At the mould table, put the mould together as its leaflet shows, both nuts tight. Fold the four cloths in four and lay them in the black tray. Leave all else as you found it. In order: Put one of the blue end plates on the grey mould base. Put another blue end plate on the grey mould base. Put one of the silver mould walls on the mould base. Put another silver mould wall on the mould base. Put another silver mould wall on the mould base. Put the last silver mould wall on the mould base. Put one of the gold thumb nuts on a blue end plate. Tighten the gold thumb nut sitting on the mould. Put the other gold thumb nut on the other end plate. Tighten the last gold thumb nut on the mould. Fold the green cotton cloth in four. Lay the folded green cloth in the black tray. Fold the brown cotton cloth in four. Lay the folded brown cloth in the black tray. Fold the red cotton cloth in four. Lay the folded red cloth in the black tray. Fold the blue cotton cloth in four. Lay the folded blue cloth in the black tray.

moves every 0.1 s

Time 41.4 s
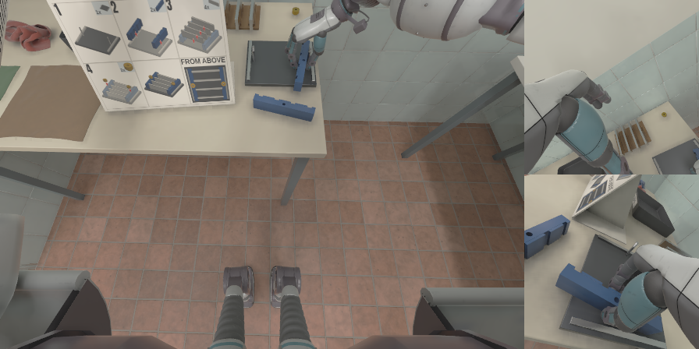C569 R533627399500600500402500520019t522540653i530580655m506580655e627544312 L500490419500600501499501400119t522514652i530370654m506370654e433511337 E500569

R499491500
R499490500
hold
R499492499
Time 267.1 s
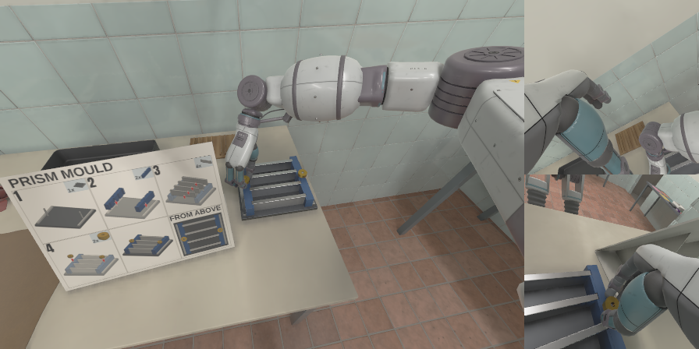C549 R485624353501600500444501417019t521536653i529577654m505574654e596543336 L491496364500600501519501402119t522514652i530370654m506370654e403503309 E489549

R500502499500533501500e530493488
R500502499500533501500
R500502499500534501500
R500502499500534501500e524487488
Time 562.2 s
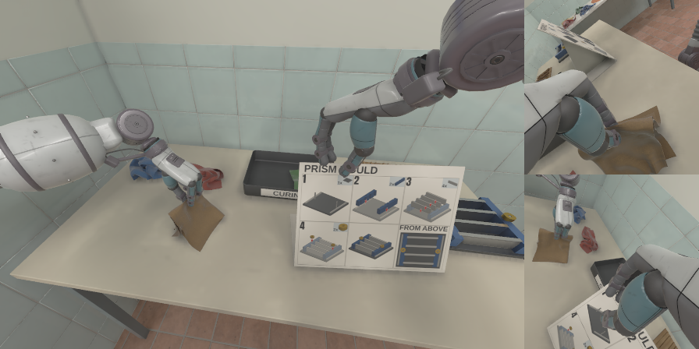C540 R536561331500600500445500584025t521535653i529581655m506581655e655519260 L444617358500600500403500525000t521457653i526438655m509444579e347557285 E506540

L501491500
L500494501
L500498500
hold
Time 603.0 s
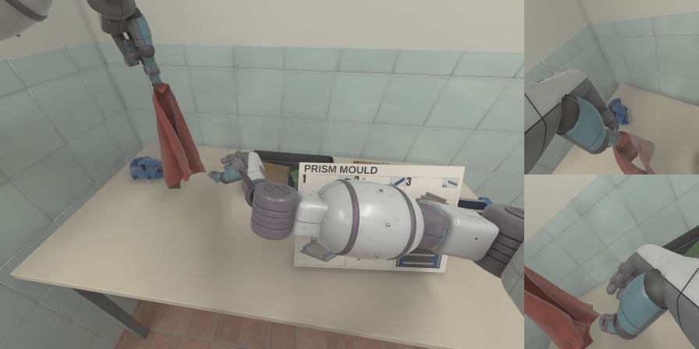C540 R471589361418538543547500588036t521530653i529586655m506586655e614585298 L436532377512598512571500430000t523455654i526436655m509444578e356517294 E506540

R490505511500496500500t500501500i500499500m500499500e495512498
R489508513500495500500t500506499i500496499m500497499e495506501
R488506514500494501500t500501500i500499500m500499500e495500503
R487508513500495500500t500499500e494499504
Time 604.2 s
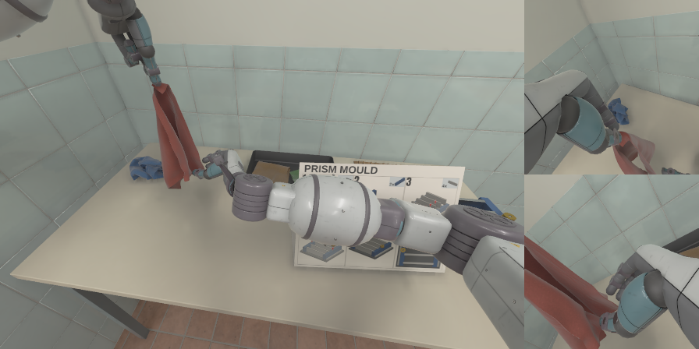C540 R455596372414538534537500593034t521531653i529585654m506585654e602590303 L436532377512599512571500430000t523455654i526436655m509444578e356517294 E506540

R493501502e493501502
R496502501e497501501
hold
hold
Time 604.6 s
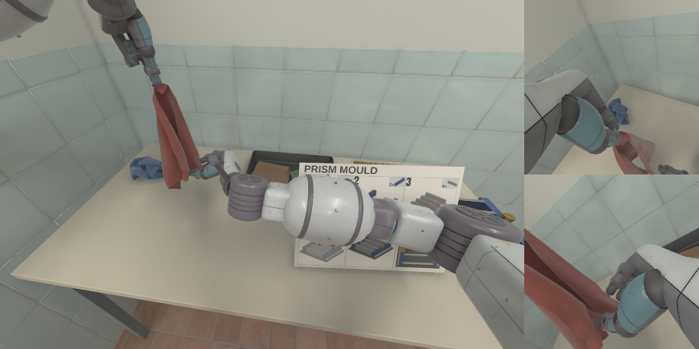C540 R453596373414538534537500593034t521531653i529585654m506585654e600590304 L436533377512598512571500430000t523455654i526436655m509444578e356517294 E506540

L500500500
hold
hold
hold
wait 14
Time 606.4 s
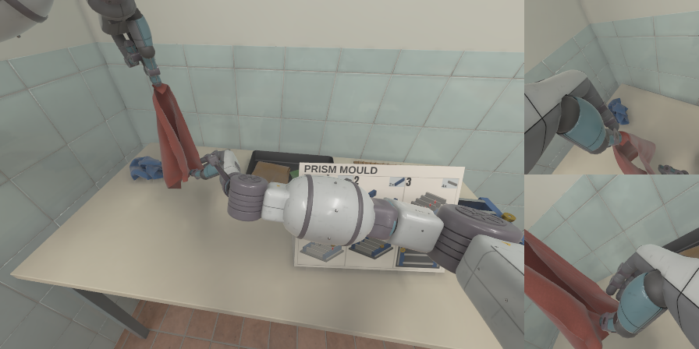C540 R453596372414538535537500593034t521531653i529585654m506585654e600590304 L436533377512598512571500430000t523455654i526436655m509444578e356517294 E506540

hold
hold
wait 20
R500501500t500505500i500497500m500497500
Rt500506500i500495500m500495500
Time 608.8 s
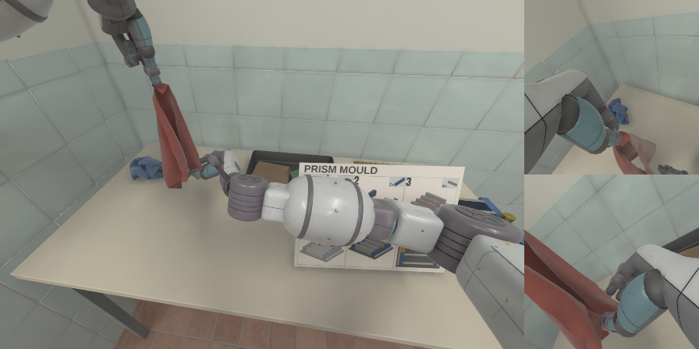C540 R453596372414538535537500593030t521533653i529583655m506583655e600590304 L436533377512598512571500430000t523455654i526436655m509444578e356517294 E506540

R499501501t500506500m500495500
R498501501t500505500i500495500m500495500
Rt500505500i500495500m500495500
R499502500t500505500i500495500m500495500
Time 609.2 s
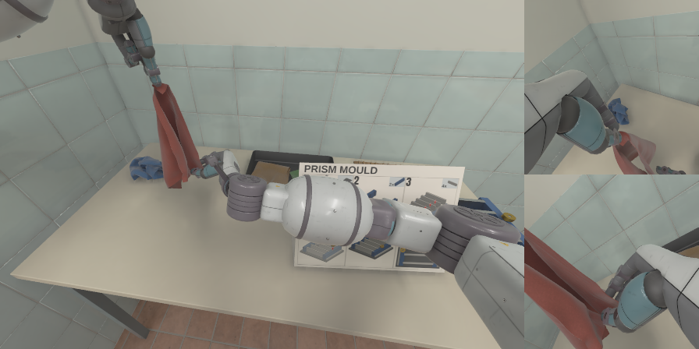C540 R452597373414538535537500593017t522540653i529577655m506577655e600590304 L436533377512598512571500430000t522455654i526436655m509444578e356517294 E506540

Rt500505500i500495500m500495500
Rt500505500i500495500m500495500
Rt500505500i500495500m500495500
Rt500505500i500495500m500495500
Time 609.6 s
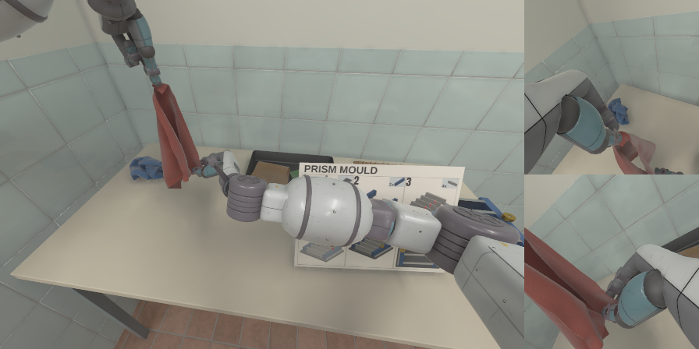C540 R452597373414538535537500593005t522545654i529571655m506571655e600591304 L436533377512598512571500430000t522455654i526436655m509444578e356517294 E506540

Rt500505500i500495500m500495500
Rt500505500i500495500m500495500
Rt499505500i500494500m500495500
Rt499506499i500493499m500494499
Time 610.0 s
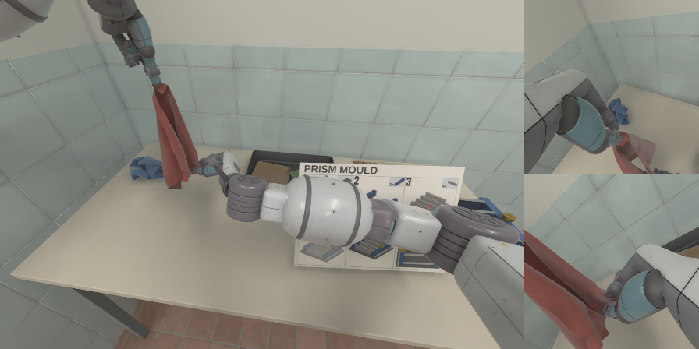C540 R452597373414538535537500593000t522548654i529567656m506565655e600591304 L436533377512598512571500430000t522455654i526436655m509444578e356517294 E506540

Rt500505499i500494499m500499499
Rt501515495i500490496m500496498
Rt502525491i499484494m500493497
Rt503532487i499479491m501491496
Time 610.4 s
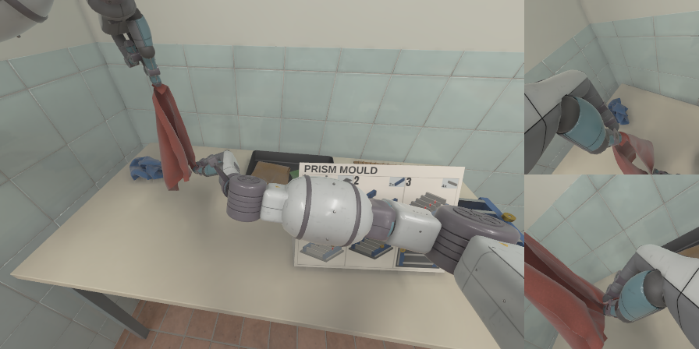C540 R452597373414538535537500593000t521550654i529566656m505563654e600591304 L436533377512598512571500430000t522455654i526436655m509444578e356517294 E506540

hold
hold
hold
hold
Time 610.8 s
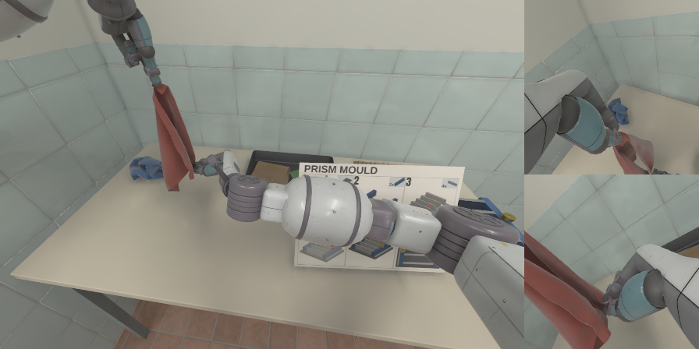C540 R452597373414538535537500593000t522551654i530566656m506563654e600591304 L436533377512598512571500430000t522455654i526436655m509444578e356517294 E506540

hold
hold
hold
hold
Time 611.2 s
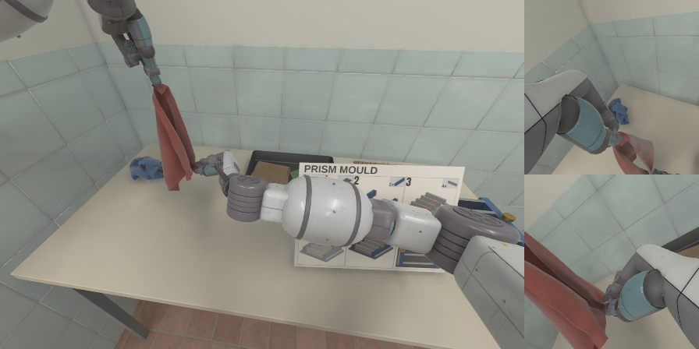C540 R452597373414538535537500593000t522551654i530566656m506563654e600591304 L436533377512598512571500430000t522455654i526436655m509444578e356517294 E506540

hold
hold
hold
hold
hold
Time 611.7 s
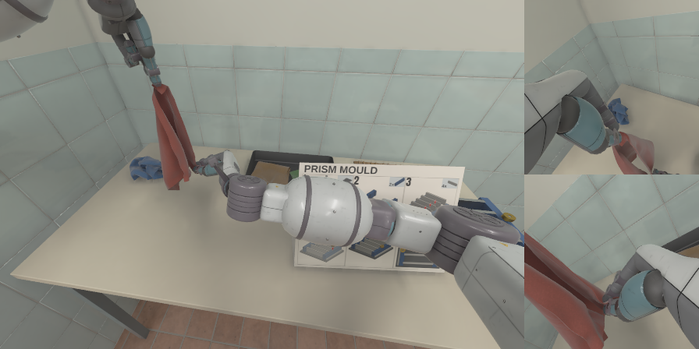C540 R452597373414538535537500593000t522551654i530566656m506563654e600591304 L436533377512598512571500430000t522455654i526436655m509444578e356517294 E506540

hold
hold
hold
hold
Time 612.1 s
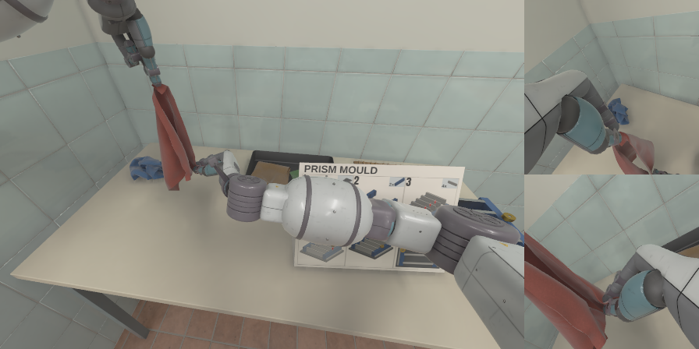C540 R452597373414538535537500593000t522551654i530566656m506563654e600591304 L436533377512598512571500430000t522455654i526436655m509444578e356517294 E506540

hold
R505498498499499498500 L499502498500502500500
R511495496499499495500 L497504497500505500500
R518491494498498491500e517472504 L495506495500507500500
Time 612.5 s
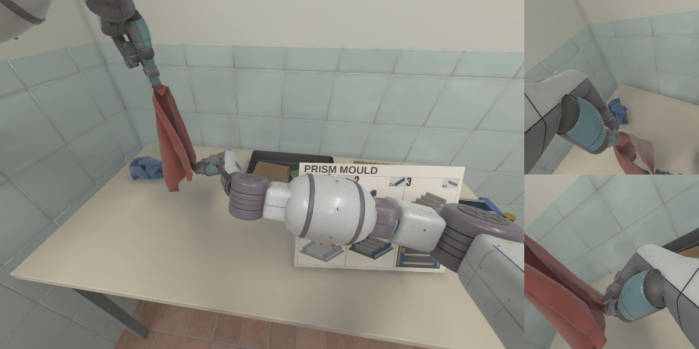C540 R454596372415540534537500593000t522551654i530566656m506563654e602588304 L436533376512599512569500428000t522455654i526436655m509444578e355518293 E506540

R521491492497498489500e520465505 L494507494500509500500
R523489491497497487500e520460505 L493509493500510500500
R523489490496497486500e518461504 L491511493500510500500
R521487489496497486500e515459504 L490512492500510500500
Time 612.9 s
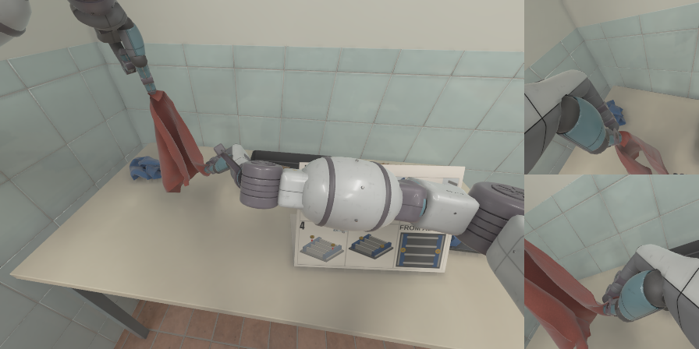C540 R463593368422555529533497594000t522551654i530566656m506562654e609574306 L433537374513599510559500419000t522455654i526436655m509444578e350521287 E506540

R519487489496497486500 L490513491500511500500
R516486488496497486500 L490513490500511500500
R515486489496497485500m500492496 L489514489500511500500
R513486488496497485500 L488515489500510500500
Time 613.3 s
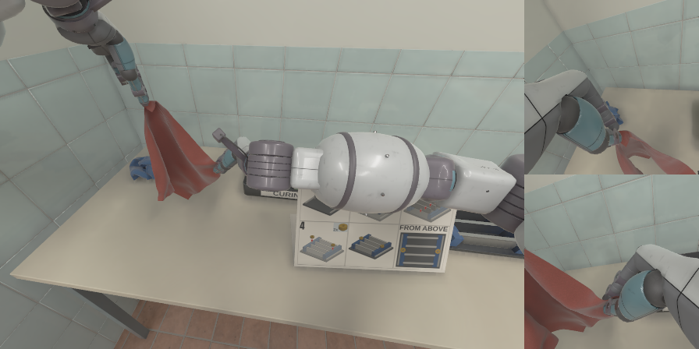C540 R470588363433570523529496596000t522551654i530566656m506562654e613560307 L429542370514599508546501411000t523455654i526436655m509444578e343526279 E506540

R511485488496497486500e500461505 L488516489499510500500
R509485488496497486500 L488516489499511500500
R507484488496497486500 L487516489500511500500
R505485487496497486500 L487517488500511500500
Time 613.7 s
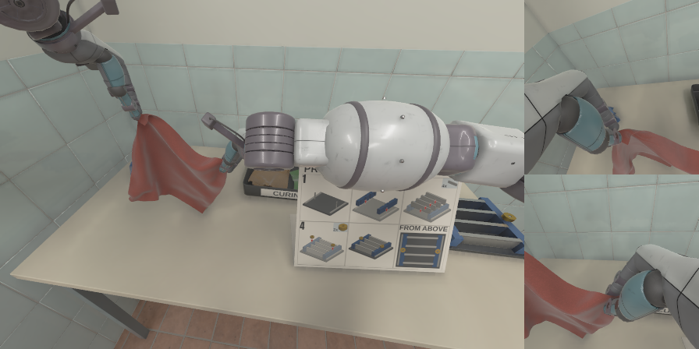C540 R475583358446582517525496597000t522552654i530566656m506562654e613546309 L424549365514599506533501406000t523455654i526436655m509444578e337530269 E506540

R503484487496497486500 L486517487500510499500
R501483488496497485500e484464508 L487518487500511499500
R499482488496497485500e482463508 L486518487500511500500
R498482487496497486500e480464507 L486518487500511500500
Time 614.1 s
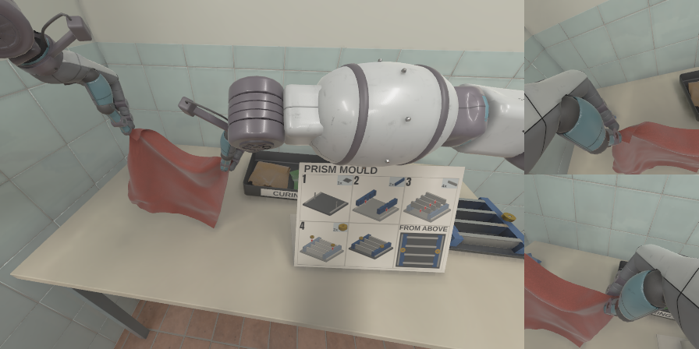C540 R477577353463592511520496598000t521552654i530566656m506562654e608533312 L419556360514599503518501402000t523455654i526436655m509444578e332535258 E506540

R496483487496497486500 L486519486500510500500
R494482487497497486500 L486519486500510500500
R492481488497497486500 L486519487499510500500
R491482488497498487500 L485518487499510500500
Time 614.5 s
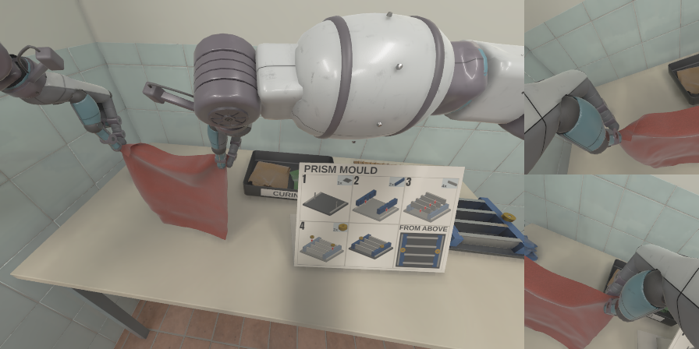C540 R475571347480598506516497599000t521552654i530566656m506562654e598521314 L413563355514599501504500400000t523455654i526436655m509444578e329538247 E506540

R490484489496498488500 L486517488500509500500
R490486491497498489500 L489515489500508500500
R491488492498498491500 L491513491500507499500
R493491494498498493500 L493510493500505499500
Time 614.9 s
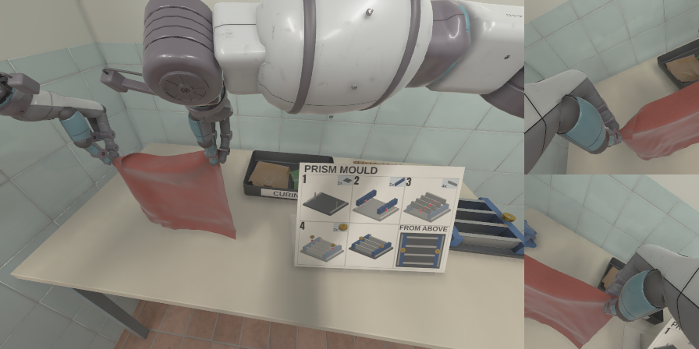C540 R472565343495600502513499599000t521552654i530567656m506562654e588512317 L409570350514599499492500400000t523455654i526436655m509444578e327539237 E506540

R495493495498499494500 L494508495500504500500
R497496497e490489500 L497504497
hold
hold
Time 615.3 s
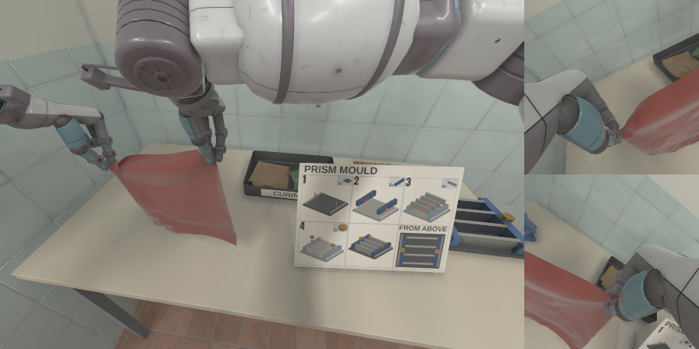C540 R471564341500600500512500599000t521552654i530567656m506562654e584509317 L407572349514599499488500401000t522455654i526436655m509444578e326540234 E506540

hold
hold
hold
hold
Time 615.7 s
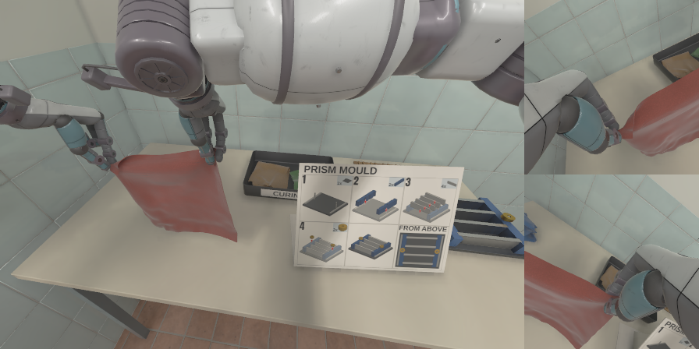C540 R471564341500600500512500599000t521552654i530567656m506562654e584509317 L407572349514599499489500401000t522455654i526436655m509444578e326540234 E506540

hold
hold
hold
hold
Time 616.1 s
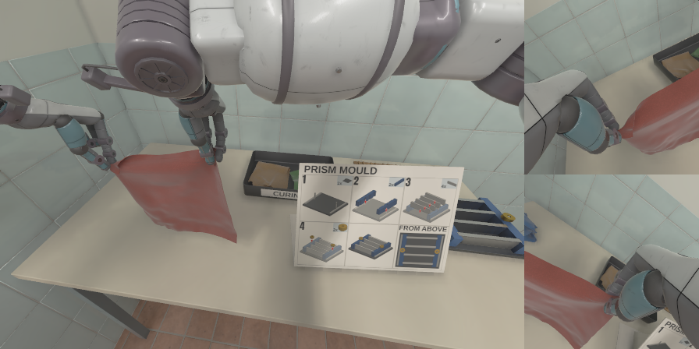C540 R471564341500600500512500599000t521552654i530567656m506562654e584509317 L407572349514599499489500401000t522455654i526436655m509444578e326540234 E506540

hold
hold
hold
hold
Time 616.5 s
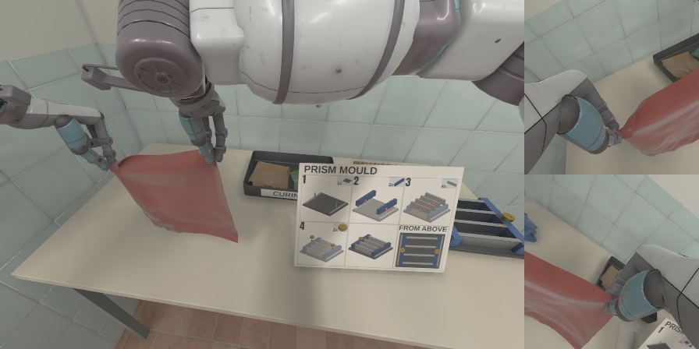C540 R471564341500600500512500599000t521552654i530567656m506562654e584509317 L407572349514599499489500401000t522455654i526436655m509444578e326540234 E506540

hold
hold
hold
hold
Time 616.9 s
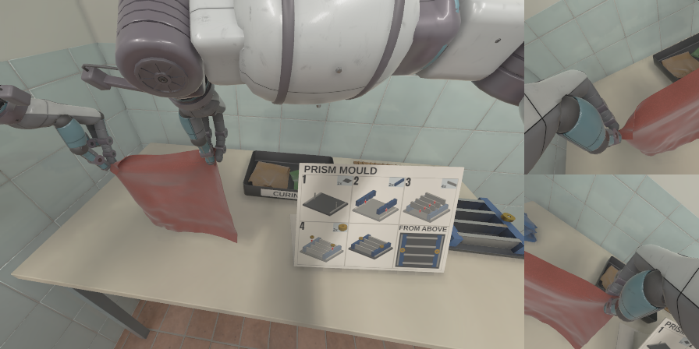C540 R471564341500600500512500599000t521552654i530567656m506562654e584509317 L407572349514599499489500401000t522455654i526436655m509444578e326540234 E506540

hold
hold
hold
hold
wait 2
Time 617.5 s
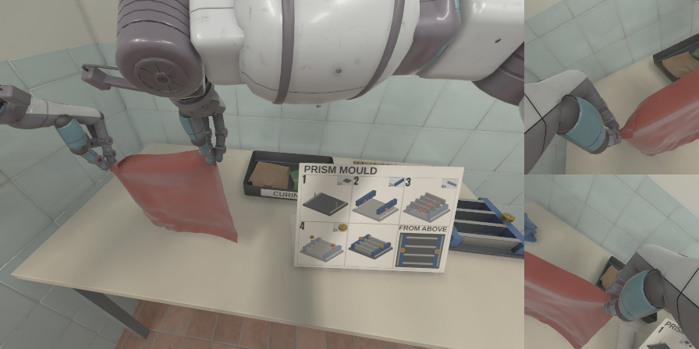C540 R471564341500600500512500599000t521552654i530567656m506562654e584509317 L407572349514599499489500401000t522455654i526436655m509444578e326540234 E506540

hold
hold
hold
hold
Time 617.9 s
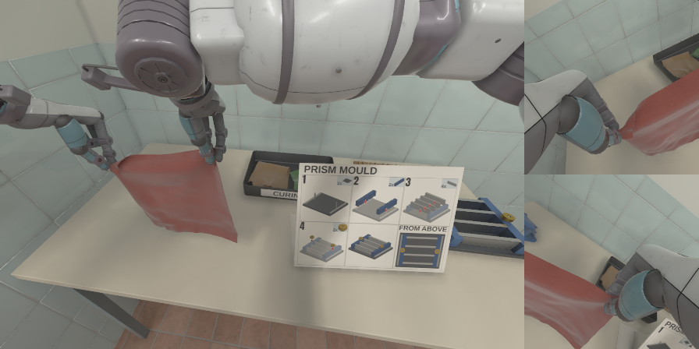C540 R471564341500600500512500599000t521552654i530567656m506562654e584509317 L407572349514599499489500401000t522455654i526436655m509444578e326540234 E506540

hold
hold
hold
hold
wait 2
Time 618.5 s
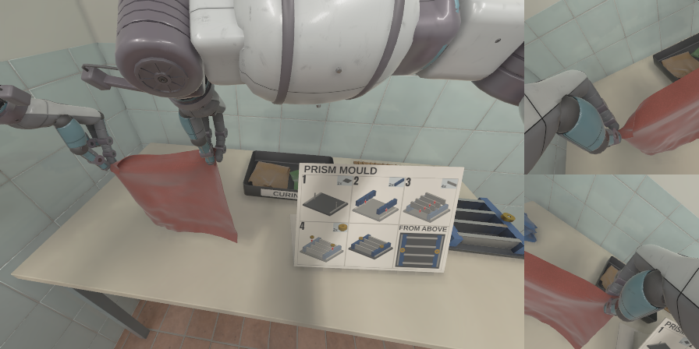C540 R471564341500600500512500599000t521552654i530567656m506562654e584509317 L407572349514599499489500401000t522455654i526436655m509444578e326540234 E506540

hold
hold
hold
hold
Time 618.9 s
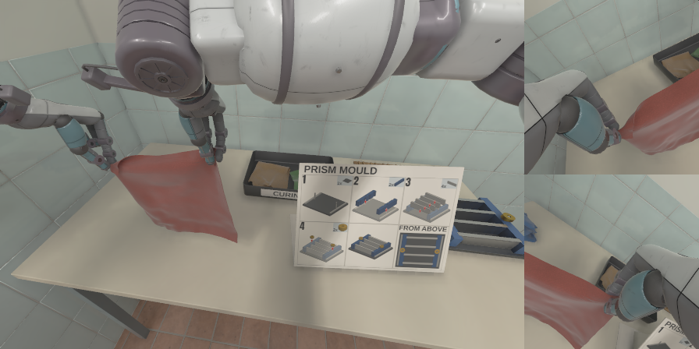C540 R471564341500600500512500599000t521552654i530567656m506562654e584509317 L407572349514599499489500401000t522455654i526436655m509444578e326540234 E506540

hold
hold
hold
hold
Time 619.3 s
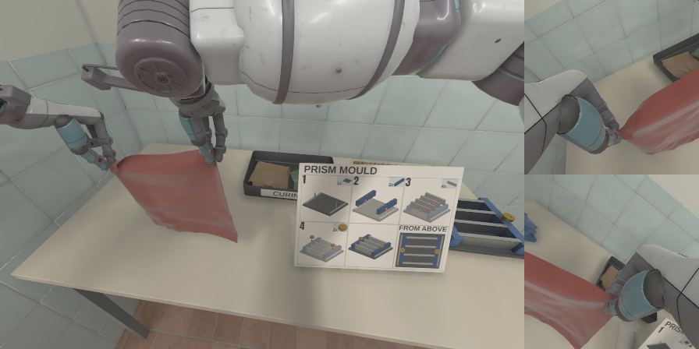C540 R471564341500600500512500599000t521552654i530567656m506562654e584509317 L407572349514599499489500401000t522455654i526436655m509444578e326540234 E506540

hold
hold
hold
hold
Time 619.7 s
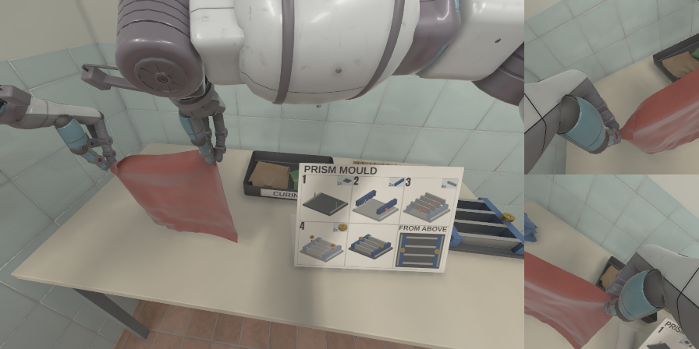C540 R471564341500600500512500599000t521552654i530567656m506562654e584509317 L407572349514599499489500401000t522455654i526436655m509444578e326540234 E506540

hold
Lt503471489
hold
hold
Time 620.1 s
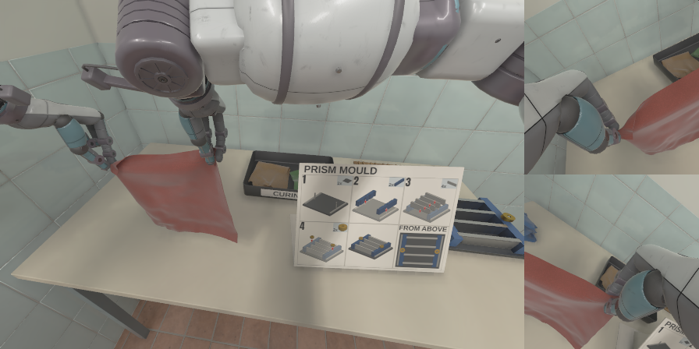C540 R471564341500600500512500599000t521552654i530567656m506562654e584509317 L407572349514599499489500401000t521454654i526436655m509444578e326540234 E506540

R496502498 L496502498
R491504496 L492504495
R485507494 L486506493
R482508492 L482508491e497505481
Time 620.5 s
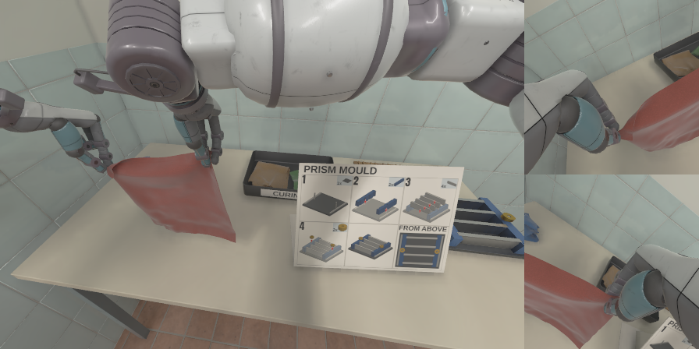C540 R468565340500600500512500599000t521552654i530567656m506562654e581509318 L404573348514599499489500401000t521454653i526436655m509444578e326540231 E506540

R480510491 L480510491e498506479
R481512491 L480511491
R485514494 L485513494
R492519498e490506504 L491518498
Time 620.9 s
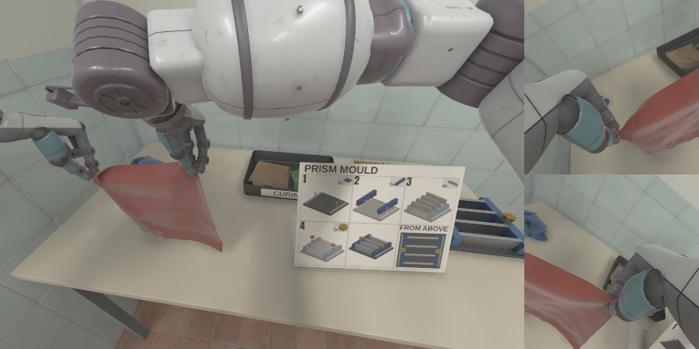C540 R461569337500600500512500599000t521552654i530567656m506562654e573511320 L397577344514599499489500401000t521454653i526436655m509444578e325541223 E506540

R500520505 L500519505
R506518511 L506517510
R511514516 L512512515
R515511518 L515510518
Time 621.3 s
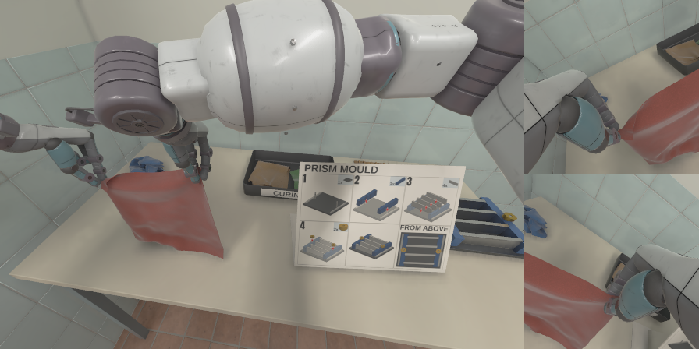C540 R462576340500600500512500599000t521552654i530567656m506562654e574514321 L398583347514599498489500401000t521454653i526436655m509444578e325541225 E506540

R517508520 L516507519
R516508520 L515507519
R513510520e514504497 L513509519
R510512520e511504498 L509511519
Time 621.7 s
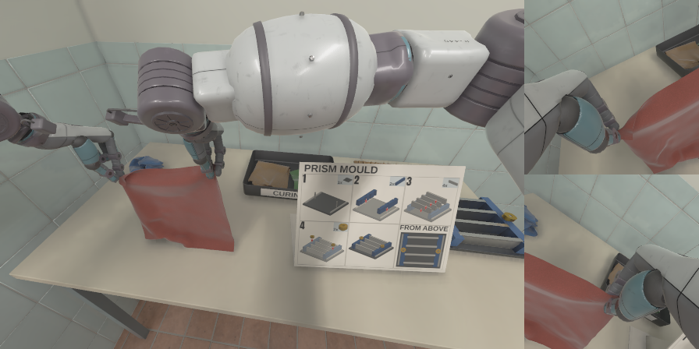C540 R468580348500600500512500599000t521552654i530567656m506562654e581518320 L404587355514599498489500401000t521454653i526436655m509444578e326541236 E506540

R506514521 L506512519
R504519520 L503517517
R502515521 L502513518
R503517520 L502515517
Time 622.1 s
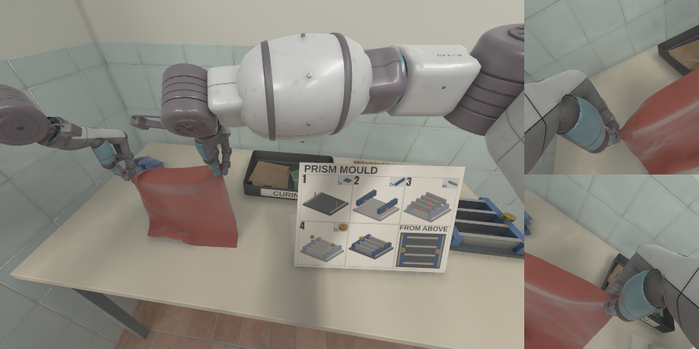C540 R470586356500600500512500599000t521552654i530567656m506562654e583522320 L406593362514599498489500401000t521454653i526436655m509444578e328541243 E506540

R503518520 L502516517
R502517520 L502515518
R502518520e501508501 L502515518
R502517520 L502515518
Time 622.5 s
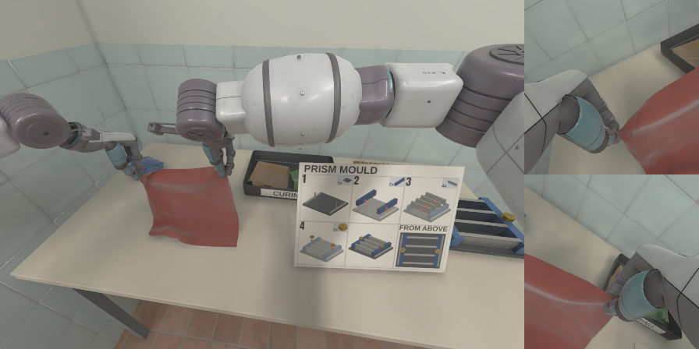C540 R471593365500600500512500599000t521552654i530567656m506562654e583526321 L407599370514599498489500401000t521454653i526436655m509444578e330542250 E506540

R503517520 L502516517
R503518520 L502516517e504500515
R503518520 L502515518
R502517520 L503514518
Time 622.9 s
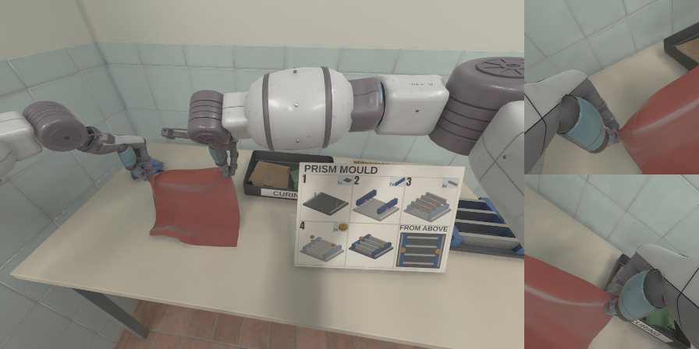C540 R472600373500600500512500599000t521552654i530567656m506562654e582531322 L408605377514599498489500401000t521454653i526436655m509444578e332542257 E506540

R503517521e498509501 L502515517
R503518520e498508501 L502515517
R503517520 L502515517
R502518520 L502516517
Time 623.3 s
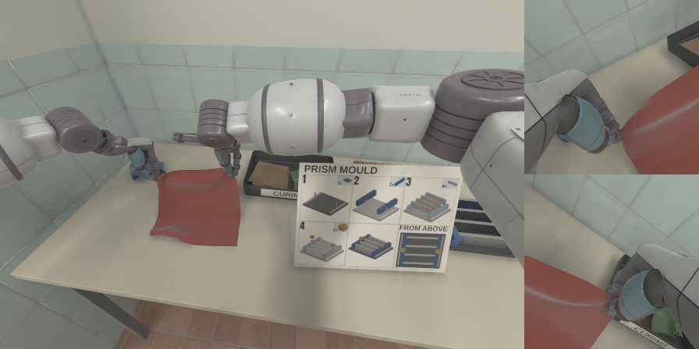C540 R473607381500600500512500599000t521552654i530567656m506562654e581535322 L409611384514599498489500401000t521454653i526436655m509444578e334544264 E506540

R502517521 L502515518
R502517520 L502515518
R503516519 L502514517
R502515517e496507501 L502513515
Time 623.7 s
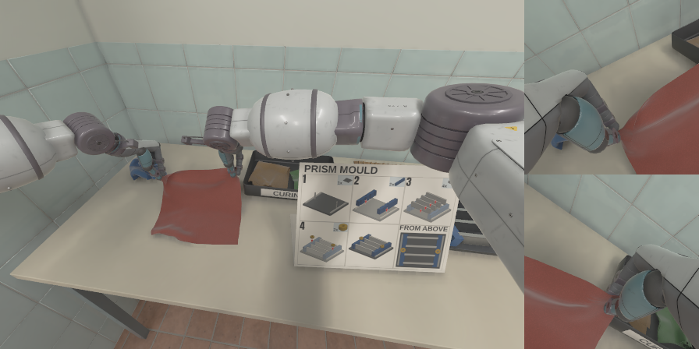C540 R474614389500600500512500599000t521552654i530567656m506562654e579540323 L410617391514599498488500401000t521454653i526436655m509444578e337546270 E506540

R502513515 L501512513
R501510513 L502510511
R502509510 L501507509i505529487
R501507508 L501505507
